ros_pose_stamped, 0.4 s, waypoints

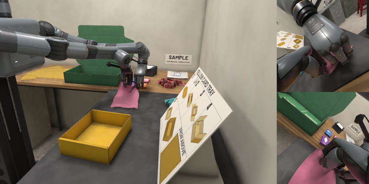R 540 305 59, 0 0 -100, 4 100 0, 0, tips 17 39 122, 24 56 124, 6 56 125, -13 52 121. L 621 306 59, 0 0 -100, 2 100 0, 0, tips 18 -40 122, 24 -54 125, 6 -53 123, -13 -50 121. Base. Camera 803 -809 444, -15 92 -35, 99 16 1
right_pose: {position: {x: 0.5400, y: 0.3050, z: 0.0592}, orientation: {x: 0.020, y: 1.000, z: 0.000, w: 0.000}}
right_gripper: {position: 0.0004}
right_thumb: {thumb_x: 0.0170, thumb_y: 0.0391, thumb_z: 0.1222}
right_index: {index_x: 0.0243, index_y: 0.0561, index_z: 0.1240}
right_middle: {middle_x: 0.0056, middle_y: 0.0559, middle_z: 0.1247}
right_ring: {ring_x: -0.0130, ring_y: 0.0518, ring_z: 0.1214}
left_pose: {position: {x: 0.6212, y: 0.3063, z: 0.0595}, orientation: {x: -0.012, y: -1.000, z: 0.001, w: 0.000}}
left_gripper: {position: 0.0000}
left_thumb: {thumb_x: 0.0175, thumb_y: -0.0396, thumb_z: 0.1223}
left_index: {index_x: 0.0242, index_y: -0.0545, index_z: 0.1245}
left_middle: {middle_x: 0.0056, middle_y: -0.0532, middle_z: 0.1229}
left_ring: {ring_x: -0.0128, ring_y: -0.0495, ring_z: 0.1213}
base: {forward: 0.0000, left: 0.0000, turn_left: 0.000}

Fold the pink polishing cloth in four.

right_pose: {position: {x: 0.5401, y: 0.3052, z: 0.0587}, orientation: {x: 0.020, y: 1.000, z: 0.000, w: 0.001}}
right_gripper: {position: 0.0000}
right_thumb: {thumb_x: 0.0182, thumb_y: 0.0462, thumb_z: 0.1199}
right_index: {index_x: 0.0244, index_y: 0.0520, index_z: 0.1229}
right_middle: {middle_x: 0.0056, middle_y: 0.0530, middle_z: 0.1235}
right_ring: {ring_x: -0.0130, ring_y: 0.0512, ring_z: 0.1212}
left_pose: {position: {x: 0.6213, y: 0.3089, z: 0.0591}, orientation: {x: -0.012, y: -1.000, z: 0.000, w: 0.000}}
left_thumb: {thumb_x: 0.0185, thumb_y: -0.0465, thumb_z: 0.1200}
left_index: {index_x: 0.0232, index_y: -0.0470, index_z: 0.1217}
left_middle: {middle_x: 0.0056, middle_y: -0.0528, middle_z: 0.1228}
left_ring: {ring_x: -0.0129, ring_y: -0.0502, ring_z: 0.1213}
